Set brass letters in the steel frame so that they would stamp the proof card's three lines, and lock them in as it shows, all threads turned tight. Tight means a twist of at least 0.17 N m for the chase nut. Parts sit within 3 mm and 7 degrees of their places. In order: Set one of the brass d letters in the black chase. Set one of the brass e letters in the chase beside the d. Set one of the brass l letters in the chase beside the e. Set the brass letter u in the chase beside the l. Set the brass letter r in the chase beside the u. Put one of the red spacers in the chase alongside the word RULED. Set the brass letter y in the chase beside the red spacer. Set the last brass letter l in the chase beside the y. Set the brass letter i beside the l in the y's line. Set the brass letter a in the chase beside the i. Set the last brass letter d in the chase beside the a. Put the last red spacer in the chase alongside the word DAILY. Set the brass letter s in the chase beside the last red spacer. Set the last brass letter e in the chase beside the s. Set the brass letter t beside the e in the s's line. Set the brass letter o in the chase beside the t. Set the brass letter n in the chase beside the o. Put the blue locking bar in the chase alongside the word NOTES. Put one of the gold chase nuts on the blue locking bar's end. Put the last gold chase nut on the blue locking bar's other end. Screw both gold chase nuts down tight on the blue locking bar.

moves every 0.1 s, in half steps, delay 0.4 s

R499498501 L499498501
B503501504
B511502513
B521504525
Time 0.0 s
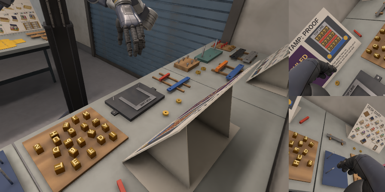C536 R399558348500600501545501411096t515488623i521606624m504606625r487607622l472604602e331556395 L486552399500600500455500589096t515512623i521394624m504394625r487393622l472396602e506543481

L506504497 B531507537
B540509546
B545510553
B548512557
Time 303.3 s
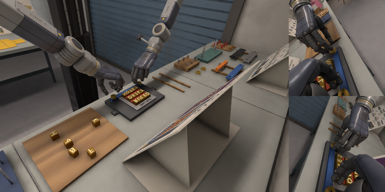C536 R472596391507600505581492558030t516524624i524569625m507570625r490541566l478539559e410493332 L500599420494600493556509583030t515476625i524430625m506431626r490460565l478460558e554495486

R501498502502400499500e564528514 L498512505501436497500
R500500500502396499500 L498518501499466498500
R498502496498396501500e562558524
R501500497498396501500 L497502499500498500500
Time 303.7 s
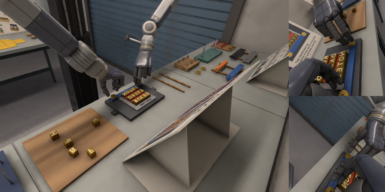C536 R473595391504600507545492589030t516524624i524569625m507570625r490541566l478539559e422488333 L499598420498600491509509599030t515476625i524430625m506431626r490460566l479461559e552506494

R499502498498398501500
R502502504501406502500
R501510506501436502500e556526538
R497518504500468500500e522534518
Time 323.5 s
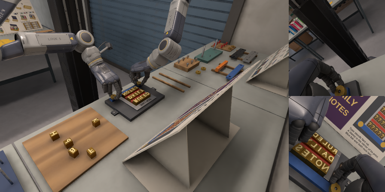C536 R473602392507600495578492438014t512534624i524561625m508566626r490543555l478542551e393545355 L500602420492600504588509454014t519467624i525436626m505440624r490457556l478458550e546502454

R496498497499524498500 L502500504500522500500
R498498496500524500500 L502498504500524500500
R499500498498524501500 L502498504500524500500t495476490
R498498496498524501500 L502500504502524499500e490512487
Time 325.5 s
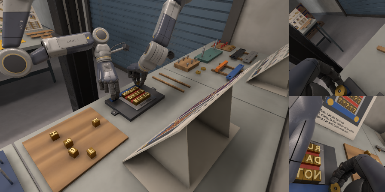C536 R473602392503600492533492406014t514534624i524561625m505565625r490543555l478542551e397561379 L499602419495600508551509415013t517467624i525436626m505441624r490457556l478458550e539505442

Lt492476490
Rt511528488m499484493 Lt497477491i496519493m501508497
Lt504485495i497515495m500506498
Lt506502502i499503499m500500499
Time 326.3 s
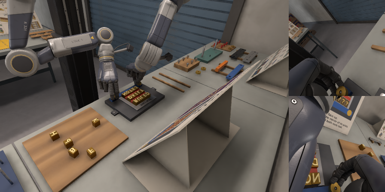C536 R473602392502600492521492403014t513534624i525561625m506565625r490543555l478542551e399563385 L499602420496600509540509409000t503455619i524438625m506444624r490457556l478458550e537504439

Lt506510502i499495500m501491501r500500503l500502503
Lt506508502i499498500m501491501r500501504l501503504
Lt506505502m501493501r500502507l500501504
L497500499t503502501m501498501r500501504l500501502
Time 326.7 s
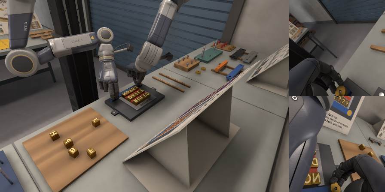C536 R473602392502600493521492403014t513534624i525561625m506565625r490543555l478542551e399563385 L499601420497600508540509409014t506466622i525434625m505440624r490457556l478458550e537504439

L497498499500498500500t502501500m500501500r500499503l500500502
L498492501500492500500m500502500r500500502
Rt513528488 L498486501500482500500t501500500r500500502l501500502
L498486501500456500500
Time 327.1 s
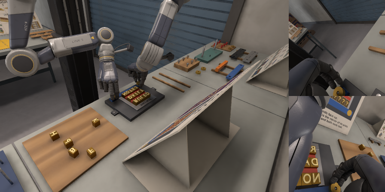C536 R473602392502600492521492403014t513534624i525561625m506565625r490543555l478542551e399563385 L500601420497600508540509409030t513475624i524430625m506429625r490459560l478460554e537504439

L498490501498430501500r500500502l501500502
L501494502498418501500
L501498502500418500500r500501501l500500502
L499498503501418502500
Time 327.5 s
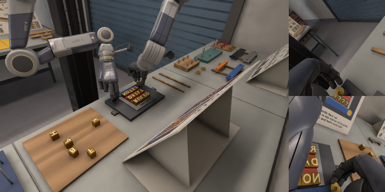C536 R473602392502600492521492403014t513534624i525561625m506565625r490543555l478542551e399563385 L500600420497600508546509412030t514476624i524430625m506430625r490459564l478460556e538503441

L496500502500422500500
L498510501500442500500
L498518501500466500500
L498514501498486501500
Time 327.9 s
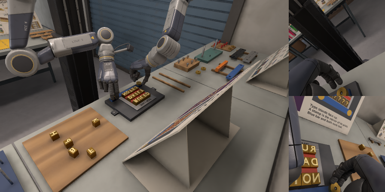C536 R473602392502600492521492403015t514534624i525561625m506565625r490543555l478542551e399563385 L500599420493600505586508450030t515475624i524430625m506430625r490459566l479460558e547503456

hold
hold
Rt513529488i497488496
hold
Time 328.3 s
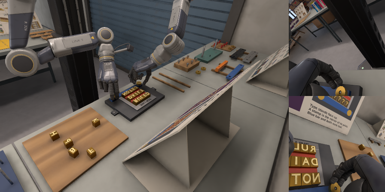C536 R473602392502600492521492403015t514534624i525561625m506565625r490543555l478542551e399563385 L500601420491600501599509492030t515475624i524430625m506430625r490460566l478461559e551505469

hold
Lt500496500i500505500m500505500
hold
Rt500522490m499484492 Lt500496500i500505500m500505500
R494498505t491511494m500488495 Lt500497500i500501500m500505500
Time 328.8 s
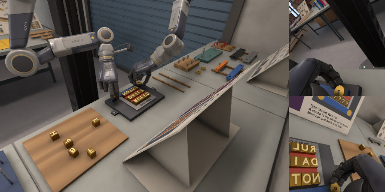C536 R473601392502600492521492403015t515533624i525561625m506565625r490543555l478542551e399563385 L500602420491600500599509493030t515475624i524430625m506430625r490460566l478461559e551506470

Rt490511495i498490496 L496498502t500497501m500505500
Lt500497500i499500499m500500499
Lt500496500m500500499
Rt491512494i499489496m499488495 Lt500495500
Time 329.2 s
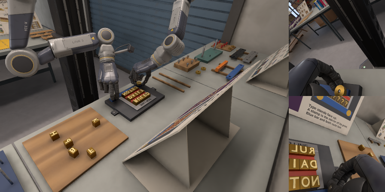C536 R474602391502600492520492402000t529550619i523558624m505560623r490543555l478542551e399563385 L500602420491600501599509493022t515471624i524433626m506435626r490460566l478461559e551505470

R492498506500498500500 Lt500495499i500504500m500505499
Lt501485495i499510498m499510497r500500497l501500498
Lt503475490i498515496m499514494
Lt503474488i498515495m499514493r500500497l501500497
Lt503473489i498516495m500514494r500500497
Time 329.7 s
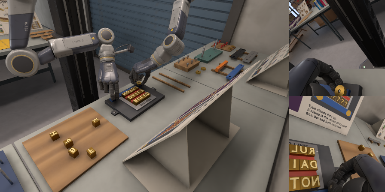C536 R474602391502600492520491402000t528551619i523558624m506560624r490543555l478542551e399563385 L500602420491600501599509493019t515468625i524432625m506436625r490460566l478461559e551505470

Lt502481493i498512497m500510496l501500498
Lt502482494r500500497l500500498
Lt502481493i498511497l500500498
Lr500499497l500500498
hold
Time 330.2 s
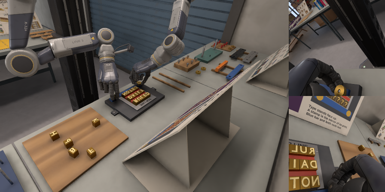C536 R474602391502600491520491402000t528551619i524558624m505560624r490543555l478542551e399563384 L500602420491600501599509493015t515466624i524434625m506438625r490460562l479460556e551505470

Lr500499498l500499498
L495498503
hold
Lr500499499l500499499
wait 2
Rt492509496i498491497m500490496r500499501l500499501 L495498503500508500500m500509497r500499499
Rt490495501i499499499m500498498r500498504 L494496501500518500500
Rt490479505i500508501m501506500r500498507l501497505 L494496501502522499500t502478492i498512496m500510496
Rt489473506i500511501m501509501r500498508l501498508 L495498503500522500500t501475490i498513496m500511495
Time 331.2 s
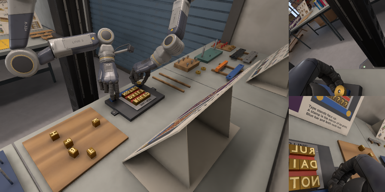C536 R474602391502600491520491402000t528551619i524558624m505560624r490543555l478542551e399563384 L500602420491600501599509493015t515467624i524435626m506439625r490458557l478459551e551505470

Rt487470506m501509501r500499503 L495498503500522500500t501472488i498515495m500512494
Rt486472505m500505501r500500502 L495498503500524500500
Rt488485501m500501500r500500502 L496498502500524500500m500511495
Rt497500500 L495498504502524499500t498472488m500510495
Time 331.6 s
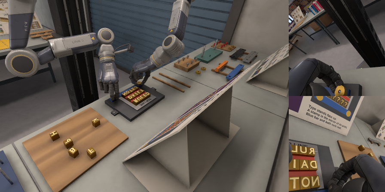C536 R474601391502600491520491402000t528549618i523560624m506562624r490541559l478540553e399563384 L500602420491600502598509483015t516467624i524435625m505439625r490457556l478459551e550505466

Rt502506500 L495498504502524499500
Rt503507500 L495498504500522500500
L496498506500514500500t495472488m501509496
L498496505
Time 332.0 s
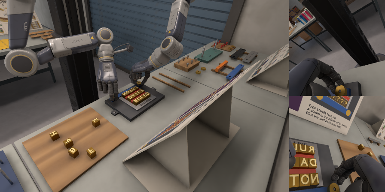C536 R473602391502600492520491402038t513517625i523569625m506570625r490541564l478539559e398563384 L500602420492600503594509467014t519467624i524436625m505441625r490457556l478459551e549506461

Lt493472488m501508496
L498498505501502502500
Lt492472488m500508496
hold
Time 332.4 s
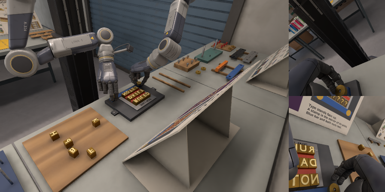C536 R473602391502600492520492402031t514523625i523569625m506570625r490540566l478539559e398563384 L500602419493600504589508455013t521467624i524436625m505442624r490457556l478459551e547505457

hold
L497498508
R497498504 Lt504477491i497516495
Lt511477491i497515495m500511495
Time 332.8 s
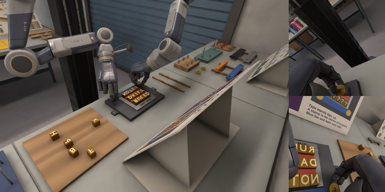C536 R473602391502600492520492402031t514524625i523569625m506570625r490540566l478539559e398563384 L500602419492600504589509455014t520467624i525435625m506441625r490457556l478459551e547506457

hold
L505498506
hold
Lt513481492i497515495m499510495
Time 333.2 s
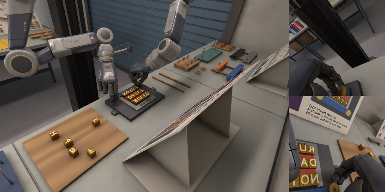C536 R473601391502600492520492402031t514524625i523569625m506570625r490540566l478539559e398563384 L499602419492600504588509454000t504456620i524437625m506444623r490457556l478459551e547506457

Lt512485494i497513496m499508496r499500500
Lt511498500i498505498m499499499r500501502l500501501
Lt508514503i499496500m500489501r500502505l501502506
Lt507519504i500494500m500486502r500502509l501502505
Lt510520504i500493500m500486502
Lt511514502i500496500m500494501l500500502
Lt504504500i500499500r500500502
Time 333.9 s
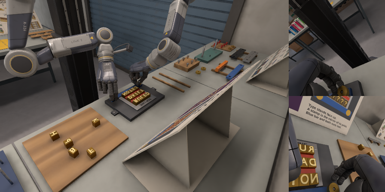C536 R472601391502600492520492402031t514524625i523569625m506570625r490540566l478539559e398563384 L499601419492600504588509454001t505456620i524437625m507445624r490458557l478459551e547506457

Lt500499500m500501500l500500502
L497496499500496500500t498497500
L498488501500490500500l500500502
L499484503499474498500
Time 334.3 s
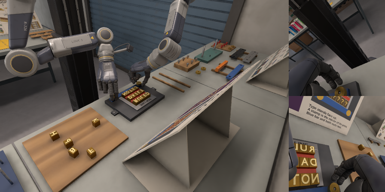C536 R473601392502600492521491403031t514524625i523569625m506570625r490540566l478539559e399563384 L500601420492600505588509454033t515478625i524430625m507430626r490460565l479461557e547505457

L499488503499450498500t500499500
L499498503500444500500l501500500
L500512504501458502500
L499516503500478500500
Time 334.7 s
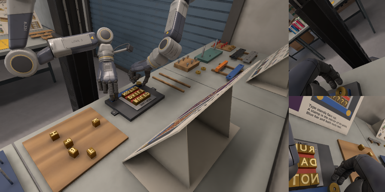C536 R473601392502600492520492402031t514524625i523569625m506570625r490540566l478539559e399563384 L500600420492600504590509457031t515477625i524431625m507430626r490460566l478461559e548505458

L498508501500492500500
hold
hold
hold
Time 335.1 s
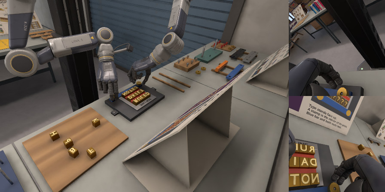C536 R473601392502600492520491402031t514524625i523569625m506570625r490540566l478539559e398563384 L500600420491600502599509490030t515476625i524431625m507431626r490460566l479461560e551504469

Lt500494500i500505500m500506500
hold
Lt500494500i500505500m500506500
Lt500495500i500505500m500506500
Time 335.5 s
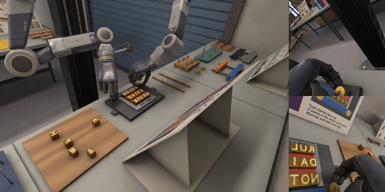C536 R473601392502600492520492402031t514524625i523569625m506570625r490540566l478539559e398563384 L500601420491600501599509493030t515476625i524431625m507431626r490460566l479461559e551505470

Lt500500499i500505500m500506500
Lt500490497i499504499m499505498r500500499l500500499
Lt502478493i498508497m499508495r500500497l500500497
L500500500t503470488i498512495m499512493
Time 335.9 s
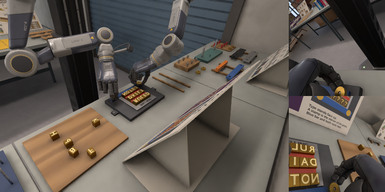C536 R473601392502600492520491402031t514524625i523569625m506570625r490540566l478539559e399563384 L500601420491600501599509493019t515471625i524436626m507437626r490460566l479461559e551505470

Lt503472489i498513495r500500497l501500497
Lt503473489i498515495m500513494r500500497
Lr500500497l501499498
Lr500500497l500500498
hold
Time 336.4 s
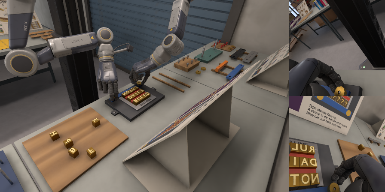C536 R473601392502600492520491402031t514524625i523569625m506570625r490540566l478539559e398563384 L500601420491600501599509493015t515468624i524437625m506439625r490460563l479461557e551505470

L496498502500504500500r500499497l500500498
L498498501500514500500
L497498499500520500500
L498498501500522500500r500499498l500499499
L498498501500522500500
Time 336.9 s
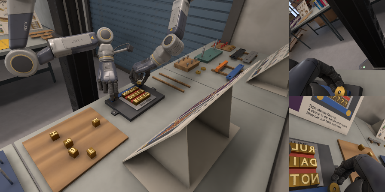C536 R473601392502600492520491402031t514524625i523569625m506570625r490540566l478539559e399563384 L500601420491600501599509493015t516468624i525437625m507439625r490460560l479460554e551505470

L498500501500522500500
L499498503500522500500t498473489m499511495r499498499l500499499
L499498503500522500500
L499498503500524500500
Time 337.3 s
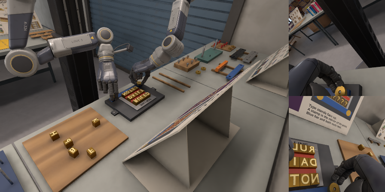C536 R473601392502600492520491402031t514524625i523569625m506570625r490540566l478539559e399563384 L500601420491600502598509481014t518468624i525437625m506440625r490459557l479460552e550505466

L498498501500524500500
L499498503500518500500t495474489
hold
Lt492474489i497516494
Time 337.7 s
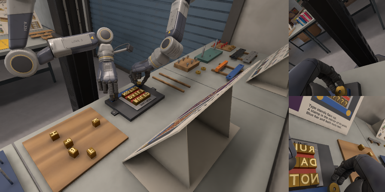C536 R473601392502600492520492402031t514524625i523569625m506570625r490540566l478539559e398563384 L500601420492600504593509465014t520467624i525437626m505440625r490457556l478458551e548506460

hold
hold
L499498503500510500500
L499498503500518500500t491474489
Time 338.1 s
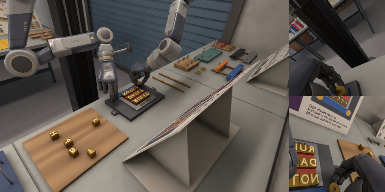C536 R473601392502600492520492402031t514524625i523569625m506570625r490540566l478539559e398563384 L500601420492600505589509455013t521467624i525436626m505441625r490457556l478458551e547506457

L499498503500522500500
L499498503499524498500t489474489
L499498503499524498500
L499498503500524500500t488475489
L500498504500524500500
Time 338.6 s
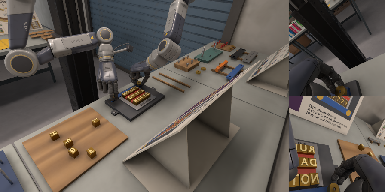C536 R473601392502600492520492402031t514524625i523569625m506570625r490540566l478539559e398563384 L500601420492600505586509449013t521467624i524436626m505441625r490457556l478458551e546506455

L501500506500524500500
L506498504500524500500t507484495i496520493m501507497
L509500500499522498500t513487496i497514496m500509496
L510500498499514498500i498513496
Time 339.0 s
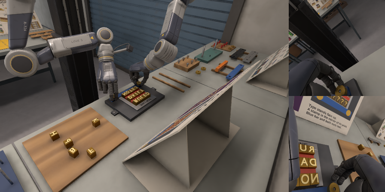C536 R473601392502600492520492402031t514524625i523569625m506570625r490540566l478539559e398563384 L500601419493600506577509436012t515466624i524435626m505442624r490457556l478458551e544505450

L512502497t511491497i499514495m499511495
hold
Lt510491496m499512494
Lt510491497m499513494
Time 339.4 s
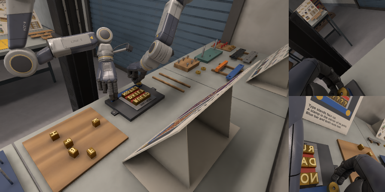C536 R472601392502600492520491402031t514524625i523569625m506570625r490540566l478539559e398563384 L498601420494600507564510424000t506448617i522441625m506444624r490457556l478458551e541505446

Lt509499501i498509497m499507496r500501502l500501501
Lt507515506i499499499m500497499r500502506l500501503
Lt504526507i500492500m500489500l501503506
Lt505529507i500491500m500490500r500501507l501502507
Lt507532507i500492500
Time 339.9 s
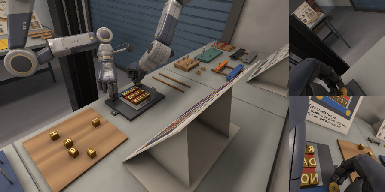C536 R472601392502600492520492402031t514524625i523569625m506570625r490540566l478539559e398563384 L498601420493599508562510422000t507447617i524440626m506442626r490457556l478458551e541505445

Lt510530506i500497500m500497500r500501503
Lt509516502r500500502
Lt503499500i500501500
Lt499492500
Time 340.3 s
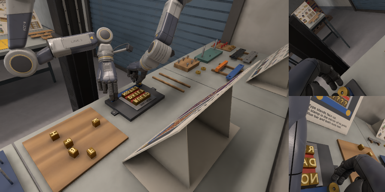C536 R472601392502600492520492402031t514524625i523569625m506570625r490540566l478539559e399563384 L499600420494600507562509422016t507463621i524432626m506432626r490459564l479461558e541505445

L496496502499498498500
L498492501500494500500
L500486500500484500500
L501486502500454500500
